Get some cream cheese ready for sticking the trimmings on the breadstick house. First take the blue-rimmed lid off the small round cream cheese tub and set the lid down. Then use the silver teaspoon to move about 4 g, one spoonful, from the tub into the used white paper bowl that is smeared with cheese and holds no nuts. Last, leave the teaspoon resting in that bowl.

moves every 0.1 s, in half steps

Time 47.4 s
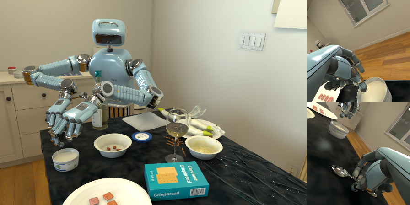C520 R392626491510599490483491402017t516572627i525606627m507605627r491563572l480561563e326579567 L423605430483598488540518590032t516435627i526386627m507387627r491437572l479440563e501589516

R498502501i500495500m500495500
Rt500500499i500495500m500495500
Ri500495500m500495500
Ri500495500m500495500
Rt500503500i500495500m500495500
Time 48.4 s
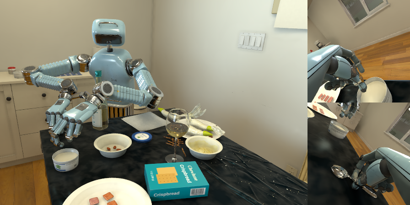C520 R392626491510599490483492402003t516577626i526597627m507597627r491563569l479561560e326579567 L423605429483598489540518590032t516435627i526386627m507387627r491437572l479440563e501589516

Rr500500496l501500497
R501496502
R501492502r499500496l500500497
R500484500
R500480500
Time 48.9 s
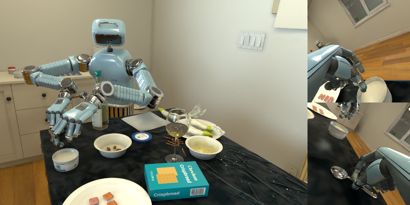C520 R392625491510599490483492402002t516577627i525595628m507595628r491562564l479561556e326578567 L423605429483598489540518590032t516435627i526386627m507387627r491437572l479440563e501589516

R500482500r499501498l501500499
R500488500
R501492502
hold
hold
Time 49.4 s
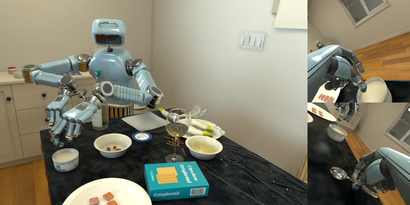C520 R392622491510599490483491402002t516577627i525595628m507595628r490563563l479561555e326576567 L423605430483598489540518590032t516435627i526386627m507387627r491437572l479440563e501589516

hold
R502486499500486504500 L504498505511496504500
R504472498501474508500 L508496509518490507500
R506466498502468510500 L517494510524488509500
R510466493502466510500 L525496509526486510500
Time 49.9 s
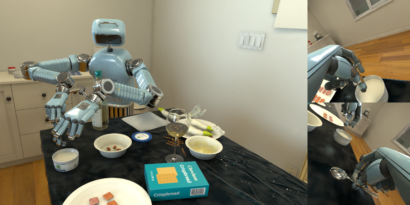C520 R393617490506600492499492400002t516577627i525595628m507595628r490563563l479561555e323571570 L424604431478598499534509594032t516435627i525386628m507387627r491437572l479440563e501587515

R513470490502466510500 L531492506528484510500
R516472487502466510500e500460500 L533486505530484509500e505474496
R520476481504464509500 L530480509530484509500e504470494
R522480475504464509500 L527476512530484509500
R523484473504466509500 L519472514531482511500
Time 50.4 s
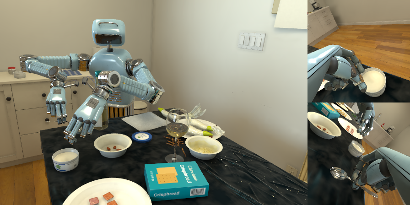C520 R398611486498600496533497406002t516577627i525595628m507595628r490563563l479561555e324561568 L432600435467592522519484597032t516435627i525386628m507387627r491437572l479440563e502581514

R522484471503466507500 L513466516529482511500
R524484470503466507500 L509466520528482510500
R522486471503468507500 L502466521530482509500
R521486473503468507500 L494468522531482511500
R518488475503468507500 L491472524531482511500
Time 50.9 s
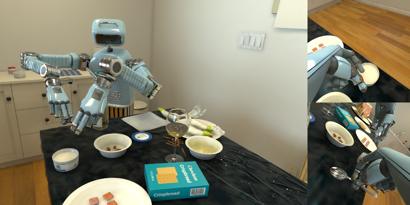C520 R403607478491600498561504421002t516577627i525595628m507595628r490563563l479561555e330556561 L433591441452579539505458591032t516435627i525386628m507387627r491437572l479440563e498574512

R516488478505470507500 L489478524528480510500
R514488483504470505500 L486482523528480510500
R512488486502470506500 L484488522529482511500
R507490491502472506500 L482494523529482511500
R505488496504472505500e524500479 L484504522529480511500
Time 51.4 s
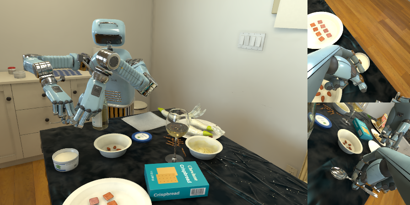C520 R407604473486599499581511442002t516577627i525595628m507595628r490563563l479561555e338558553 L428586448436560548495435576032t516435627i525386628m507387627r491437572l479440563e493571510

R503488501504472505500t501505499i500499500m499497499r500501499e523498482 L483510521528480510500
R502486504503472503500e523500482 L482516519528480510500
R501486506503472503500 L484520518529480511500
R499486509503474503500 L484526518529480511500
R498486510503474503500 L485528515527480512500
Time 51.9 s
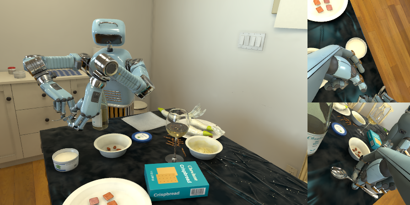C520 R407600474483599499593515466001t516578627i526596628m506595628r491563562l479561555e344558549 L423590453421539548490416553032t516435627i525386628m507387627r491437572l479440563e489574510

R498486510503474503500 L484526513527480512500
R499486507503474503500i500497499m500498499 L484526513527480512500
R502488504504476505500 L483520512526482510500
R504488500503480503500m500499500 L485514511522484510500
Rt500502499 L492506508513490505500
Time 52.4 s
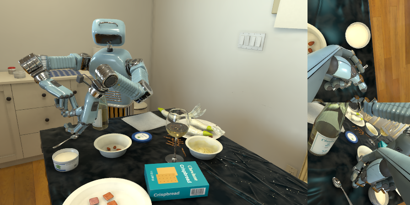C520 R407597475481598498598518489000t517581626i526592627m506592627r491563562l479561555e351557544 L417595455410519539493405530032t516435627i525386628m507387627r491437572l479440563e488581511

hold
R498498501500500500500
Rt500501500r500501500 L500500500
Rr500500501l501500501 L500500500
R501500502t500501500
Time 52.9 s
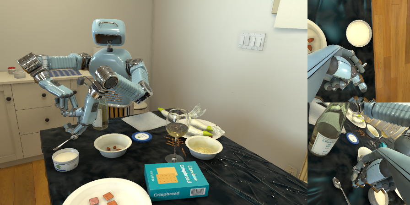C520 R407596475482598498598518490000t517581626i526592627m506592627r491563562l479561555e352557544 L417596456409518538493404527032t516435627i525386628m507387627r491437572l479440563e488581511

Rr499500501
hold
R500504500499502498500i499500500m500501500r500500501l501500501 L503500501
R500514496501508493500t500497500i500505500m501505500r500500503l501500502 L506506499501500497500
R501530491502516488500t499490501i500511500m501511500r500501504l501499504 L513512499500500496500
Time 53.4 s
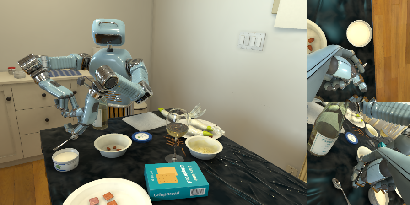C520 R407598475484599499598516487000t517581626i525594627m507594627r491563565l479561557e351558544 L418596456409518538492404527032t516435627i525386628m507387627r491437572l479440563e488581511

R501546487502522484500i501512500m500513500r499501505l501499504 L519520498501500491500
R500554485502528480500t500493500i500509500r500500503l501499504 L525526498500498489500
R499556483503530477500r500500503l501500502 L527528497500498489500
R499558483503528477500r500500502l501500502 L524526496502500488500
R498560486502528480500r500500502e479548518 L516518497501500491500
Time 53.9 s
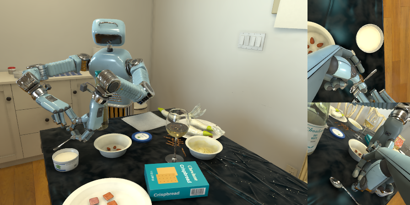C520 R408613471503600503593499464018t516572626i526606627m507607627r491563570l479560562e345572548 L424604455411526538483405527032t516435627i525386628m507387627r491437572l479440563e490582511

R499556487502524484500e484540518 L509510501
R499542494500514489500
R502530499
R500524500 L500498500
R500524500500500500500
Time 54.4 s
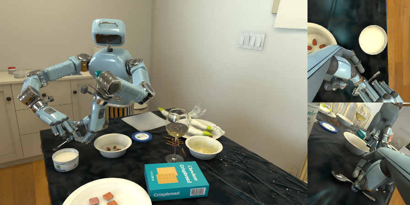C520 R408624469512599503588491453019t516572626i526607627m507607627r491563571l479560563e343580551 L426605454412528538481405527032t516435627i525386628m507387627r491437572l479440563e490582512

R500518500
R500510500
R501504502
hold
hold
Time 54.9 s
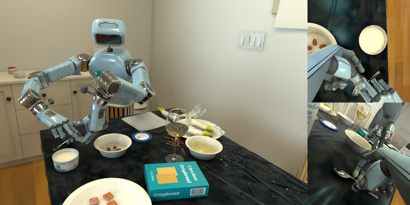C520 R408626469512599503588491453018t516572626i526607627m507607627r491563571l479560563e343581551 L425605454412528538481405527032t516435627i525386628m507387627r491437572l479440563e490582512

R499502503
R497500503500498500500t500504501i500495500m500495500
Rt500506500
R498500501500498500500t500506500i500495500m500495500
Ri500495500m500495500
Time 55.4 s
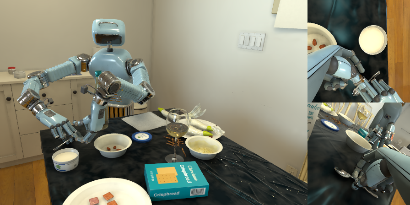C520 R408626469511599504588492454008t516577626i526602627m507602627r491563571l479560563e343582551 L425605454412528538481405527032t516435627i525386628m507387627r491437572l479440563e490582512

Rt500498500i500495500m500495500
Ri500495500m500495500
Rt500493501i500495500m500501500
Rt500497501i499500500m500501500r500500499l501501499
Rt500500501i500498500m500497500r500500496l501500497
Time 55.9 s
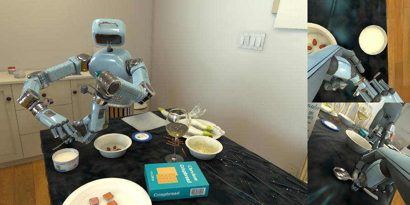C520 R408626469511599504589491454007t516573627i526595627m507598627r491563571l480560563e343582551 L426605454412528538481405527032t516435627i525386628m507387627r491437572l479440563e490582512

Rt500504499i500498500l501500496
R501500502r499500496
R500494500r499500496l501500497
R501484502t500503499i499497500m500497500r499500496l501500497
R501474506496494500500i499497499m500497499l501500497 L497500503
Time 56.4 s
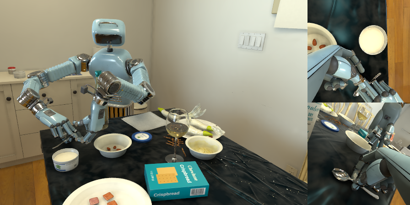C520 R408625469511599504589492454003t516575627i526594628m507595627r490563565l479561557e343581551 L425605454412528538481405527032t516435627i525386628m507387627r491437572l479440563e490582512

R501468513492488501500m500497499r500501497l500501497 L492504506
R501468517490484502500t500504499 L484508509
R501470522488480503500 L480510513
R501472523486478502500 L478510514
R501474523486478502500e493488503 L478510514
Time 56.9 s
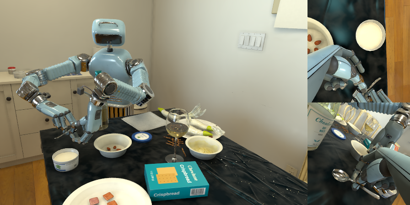C520 R408617473510599495595489470002t516575626i525593627m507594627r491563562l479562555e341579552 L421607457412528538481405527032t516435627i525386628m507387627r491437572l479440563e489585512

R501474523487478501500 L478510514
R501474523488478503500 L477510512
R502480519490482502500 L482508510
R501486513494488501500 L490504507
R501492506496494502500 L495502504
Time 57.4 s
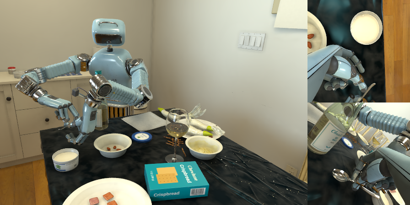C520 R408611478510599486599489488002t516575626i525593627m507594627r491563562l479562555e339577553 L416610460412528538481406527032t516435627i525386628m507387627r491437572l479440563e487587513

hold
hold
R501500502502500499500
hold
L500498500499500498500
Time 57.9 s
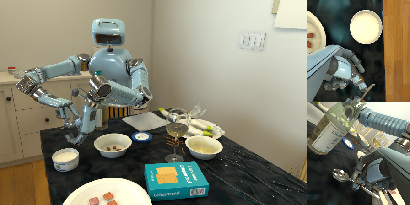C520 R408611478509599486599489489002t516575626i525593627m507594627r491563562l479562555e339576553 L416610460412528538481405527032t516435627i525386628m507387627r491437572l479440563e487587513

L496496502497500493500
L489492505493498488500
L482488508487498480500
L473488509483498475500
L472496510488500481500
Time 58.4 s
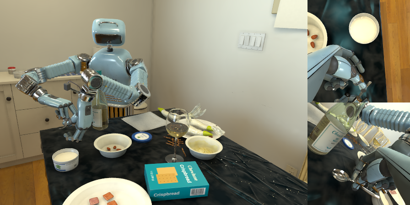C520 R408611478509599486599489489002t516575626i525593627m507594627r491563562l479562555e340576553 L412609461417544533467412535032t516435627i525386628m507387627r491437572l479440563e484584512

L474506511494500492500
L482508508498500496500
L487506506
L493502505
hold
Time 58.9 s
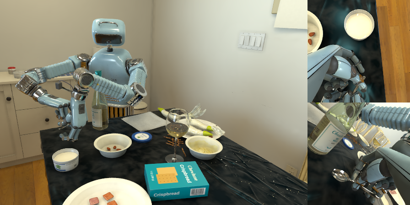C520 R408611478509599486599489489002t516575626i525593627m507594627r491563562l479562555e339576553 L407610462419549532464415537032t516435627i525386628m507387627r491437572l479440563e480584511

L500500500
L500500500t500496501i500505500m500505500
Lt500495501
Lt500496502i500505500m500505501
Lt500495499i500505500m500505500
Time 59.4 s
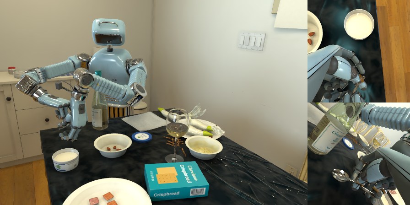C520 R408611478509599486599489489002t516575626i525593627m507594627r491563562l479562555e340576553 L407611462419548532464415537022t516430628i526391628m507392627r491437572l479440563e480584511

Li500505500m500505500
Lt500491498i500505500m500505500
Lt500498499i500505500m500505500
Li500505500m500505500
Lt500498500i500505500m500505500
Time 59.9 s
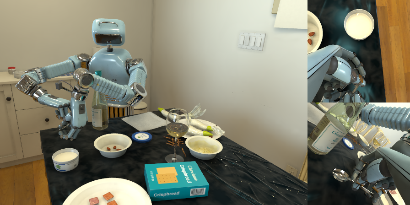C520 R408611478509599486599489489002t516575626i525593627m507594627r491563562l479562555e340576553 L407611462419548532464415537008t516423626i526399628m507400627r491437572l479440563e480584511

Lt500501500i500505500m500505500
Lt500499500i500505500m500505500
Lt500502500i500505500
hold
hold
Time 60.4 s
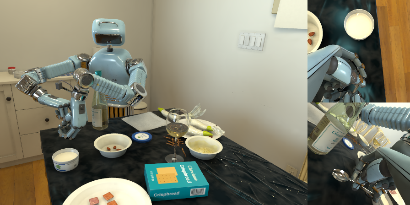C520 R408611478509599486599489489002t516575626i525593627m507594627r491563562l479562555e340576553 L407611462419548532464415537002t516424627i526406628m507406627r491437572l479440563e480584511

Lt500495500
hold
Lt500505501
Lt500501500i499504499m500504499r500500498l501500498
Lt501495497i498507497m499507497r500501496l501500496
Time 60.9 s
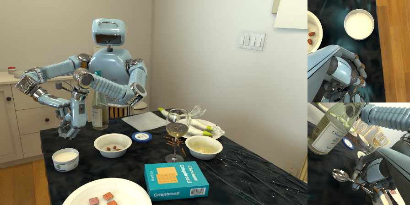C520 R408611478509599486599489489002t516575626i525593627m507594627r491563562l479562555e339576553 L407611462419548532464415537002t516425627i525408627m507407627r491437571l479440562e480584511

Lt501488495i498508497m499508497
Lr500500496l501500496
Lt501491494i498506498r500500496l501500496
Lm499506498r499500496
Lr499500496l501500497
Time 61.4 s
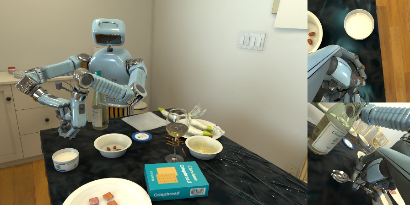C520 R408611478509599486599489489001t516575626i525593627m507594627r491563562l479562555e340576553 L407611462419548532464415537000t516423625i524410626m506410626r491438565l479439556e480584511

Lt501490496i499507498m500507498r499500496l500500497
hold
Lr500499497l500499497
Rt501502500 Lt502488495m498507497
Rt500500501i500501500m500499500
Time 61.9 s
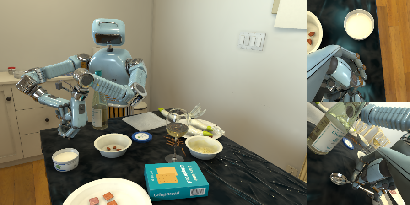C520 R408611478509599486599489489000t516578626i525591627m507592627r491563562l479562555e340576553 L407611462419549532464415537000t516424625i525412626m507410626r491438560l478438552e480584511

Rt500496499i500502500m500503500 Lm498508497r499498498l500499499
Rt500494499i500505500m500505500
Rt500495499m500505500
hold
Ri500509500m500509500r500500503l501499503
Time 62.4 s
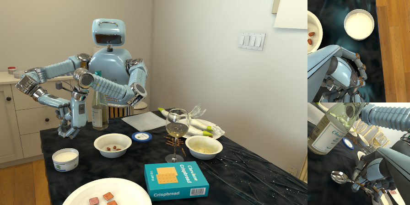C520 R408611478509599486599489489009t516571626i525596627m507598627r491563562l479562555e339576553 L407611462419549532464415537000t516424625i526412626m505411626r490436558l478437551e480584511

Rt500501502r500499506l501498504
R498498501t500501501r500500506l501499504
R494490502t500499501i501502501r500500505l501499504
R492480506t499497500l501500502
R486466508t500499499r499500503l501500502
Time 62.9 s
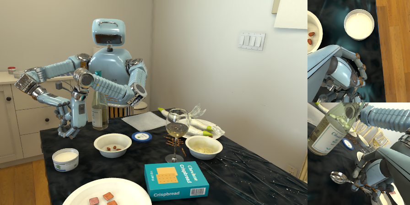C520 R407609479509599486599489489017t516572627i526605628m507606627r491563570l479560561e339575553 L407611462419548532464415537000t516424625i526412626m505411626r490436558l478437551e480584511

R480454509t500500499l501501502
R478450510
R473452514 L503496501498498501500
R464456522e476474519 L508478499494490501500i497507498r500499499
R453458527e469474529 L517458495487480501500
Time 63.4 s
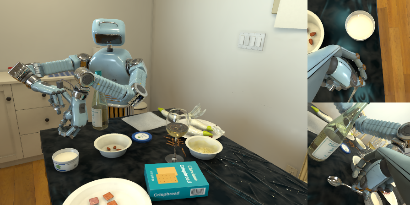C520 R400596482509599486599489489017t516572626i526605628m507606627r490563572l479560563e334569557 L408609462418549528463415538000t516424625i525412626m505411626r490436558l478437551e481584511

R458468525 L531448482484474503500
R471480519 L545448468484470503500
R486492508 L554452453484470503500
L554454444483470505500
R500500500 L550460435483468505500
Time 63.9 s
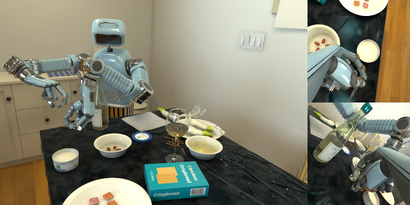C520 R393592486510598486599489489017t516572626i526605628m507606627r490563572l479560563e330567561 L420595450413548497454420540000t516424625i525412627m505411626r490436557l478437551e489581511

L545466428482468503500e512476497
L543470423482468503500
L541476419485468504500
L543488418485468504500
L546498419485468504500
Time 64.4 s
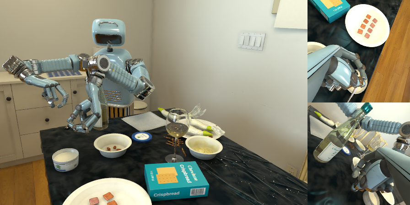C520 R393592486509599486599489489017t516572626i526605628m507606627r490563572l479560563e330567561 L433588427417542464446424536000t516424625i525412627m505411626r490436557l478437551e489575510

L553518427485468504500t501488496m501508497
L556534437486468504500
L545550457488470503500
L527554477492476501500t501488495i498507497m498506497
L510536493496486502500
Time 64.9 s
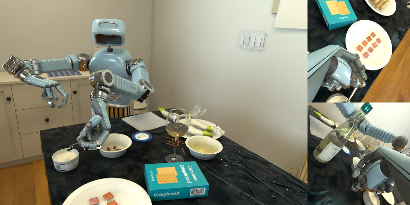C520 R393592486509599486599489489017t516572626i526605628m507606627r490563572l479560563e330567561 L446597411429534439439426529000t516424626i525412627m508411626r490436557l478437551e489580511

L502512499498496501500
R501498502
L501500502
L501502502500498500500t502488495m499508496
L498514510505492502500
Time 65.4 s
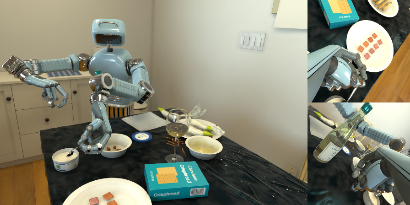C520 R393592486509599486599489489017t516572626i526605628m507606627r490563572l479560563e330567561 L446599411430533437439426528000t515424626i526412627m506410626r490436557l478437551e489581511

L495526519510488502500e496504500
L494530522511486504500
L493530520511486506500
L491530519512488508500
L492530517513490510500
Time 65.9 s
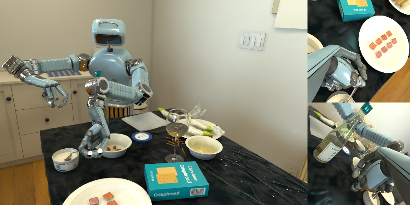C520 R393592486509599486599489489017t516572626i526605628m507606627r490563572l479560563e330567561 L444607416436537432440421513000t516424626i526412627m505411626r490436557l478437551e487584512

L492528512515494515500
L492526508516498522500
L495524504517500525500i496508496
L503522501518500527500
L506520498519500529500
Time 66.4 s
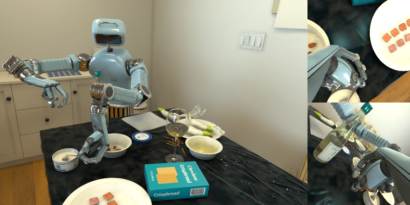C520 R393592486509599486599489489017t516572626i526605628m507606627r490563572l479560563e330567561 L443614418431534436458409498000t515424626i525412626m505411626r490436557l478437551e486585512

L506518498519502529500
L506508498519502529500
L504498498519500529500
L504494498516498528500
L504494498515500524500
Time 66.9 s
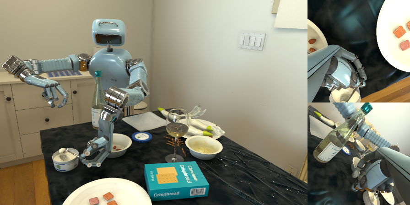C520 R393592486509599486599489489017t516572626i526605628m507606627r490563572l479560563e330567561 L444616417423524441484403481000t515424626i524412626m505411626r490436557l478437551e483579510

hold
L501496502503500503500
hold
hold
hold
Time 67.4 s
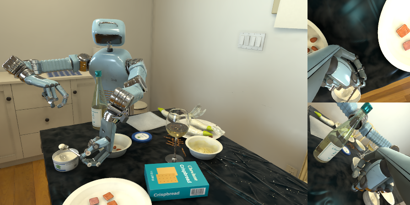C520 R393592486509599486599489489017t516572626i526605628m507606627r490563572l479560563e330567561 L444615417421522442490403477000t515424626i524412626m505411626r490436557l478437551e481574509

L500500500
hold
hold
hold
hold
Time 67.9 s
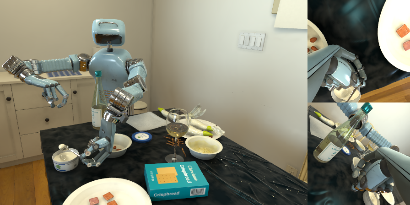C520 R393592486509599486599489489017t516572626i526605628m507606627r490563572l479560563e330567561 L444616417421522442490403477000t515424626i524412626m505411626r490436557l478437551e481574509

L507464501494498501500
L515428500487494499500
L530412500485494500500
L546410500486494502500
L559414501487494501500e551484506
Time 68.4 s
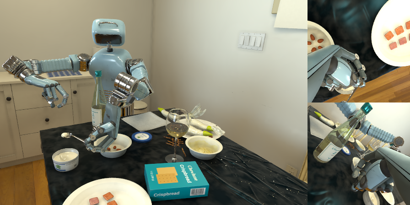C520 R393592486510599486599489489017t516572626i526605628m507606627r490563572l479560563e330567561 L450598417424516437490401487000t515424626i524412626m505411626r490436557l478437551e490576510

L566418502487496501500e551478506
L573424503489496500500
L577430506489494500500
L581434511490494502500
L584440514492494501500
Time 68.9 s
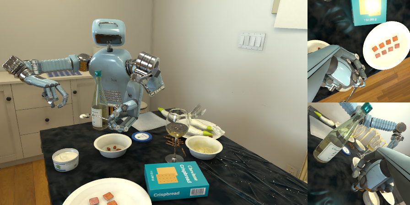C520 R393592486510599486599489489017t516572626i526605628m507606627r490563572l479560563e330567561 L471577418428509431491400497000t515424626i524412626m505411626r490436557l478437551e504571513

L588444517494494501500
L590448518494494501500
L592452521494494501500
L592456526494494501500
L592460528494494501500
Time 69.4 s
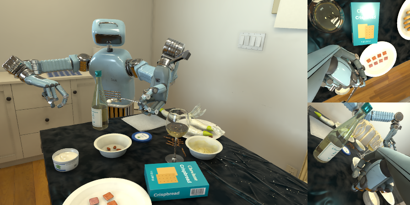C520 R393592486510599486599489489017t516572626i526605628m507606627r490563572l479560563e330567561 L496563423432504427492400502000t515424626i524412626m505411626r490436557l478437551e516565518

L595466529496494500500
L595472533498492501500
L594474536496492502500
L596480537498494501500
L597488539498492501500
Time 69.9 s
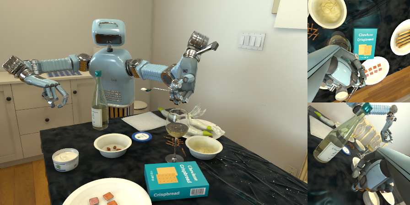C520 R393592486510599486599489489017t516572626i526605628m507606627r490563572l479560563e330567561 L523556432436501423492400505000t515424626i524412626m505411626r490436557l478437551e528560526

L596492541498492501500
L595500544500492500500
L593508545500490500500e541492539
L593516543502490499500e535492541
L593526543502490499500
